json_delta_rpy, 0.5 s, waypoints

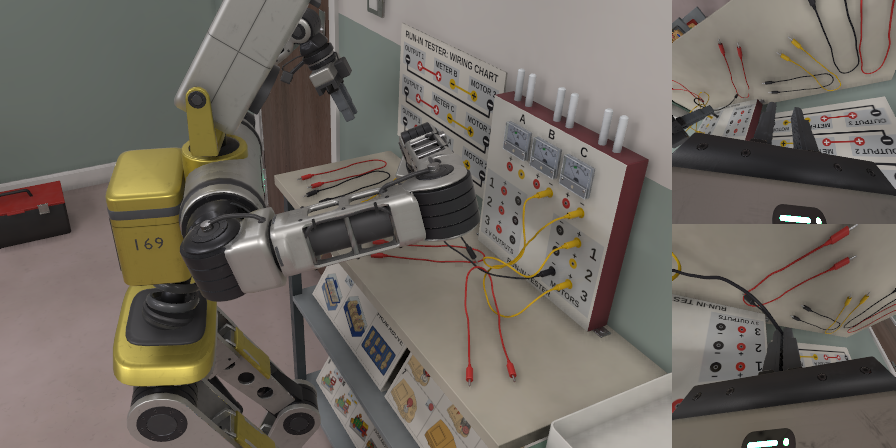R 444 130 154, 31 49 -82, -84 54 0, 2. L 312 387 244, 44 -15 -88, 31 95 0, 23. Base. Camera 111 -972 798, 10 85 -52, 99 -13 -1

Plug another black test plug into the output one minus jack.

{"right": {"position": {"x": -19.5, "y": -41.3, "z": -20.5}, "rotation": {"roll": -0.3, "pitch": 0.4, "yaw": -4.3}, "grip": 0.00}, "left": {"position": {"x": -0.1, "y": -0.1, "z": 0.1}}, "base": {"forward": 0.1, "left": 0.0, "turn_left": 0.0}}
